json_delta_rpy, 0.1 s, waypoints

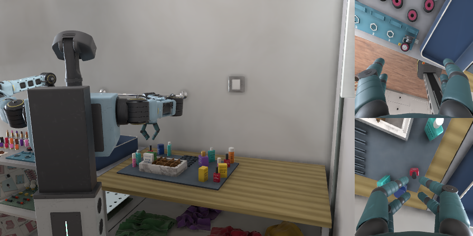R 579 -235 127, -1 0 -100, 8 100 0, 19, tips 19 -18 130, 19 17 130, -19 16 130, -19 -15 130. L 509 286 254, 0 0 -100, 0 -100 0, 112, tips 19 66 131, 19 -66 131, -19 -66 131, -19 66 131. Base. Camera -1180 -402 599, 98 1 -20, 0 -100 -2

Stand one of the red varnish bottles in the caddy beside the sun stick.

{"right": {"position": {"x": 9.6, "y": 1.3, "z": -18.6}, "rotation": {"roll": -0.3, "pitch": -0.6, "yaw": 1.5}, "grip": 0.21, "thumb": {"thumb_x": 0.0, "thumb_y": -2.2, "thumb_z": 0.8}, "index": {"index_x": 0.0, "index_y": 2.8, "index_z": 1.1}, "middle": {"middle_x": 0.0, "middle_y": 4.3, "middle_z": 1.1}, "ring": {"ring_x": 0.0, "ring_y": -4.7, "ring_z": 1.1}}, "left": {"position": {"x": -0.2, "y": -0.5, "z": 0.2}}, "base": {"forward": 0.5, "left": 0.2, "turn_left": 0.0}}
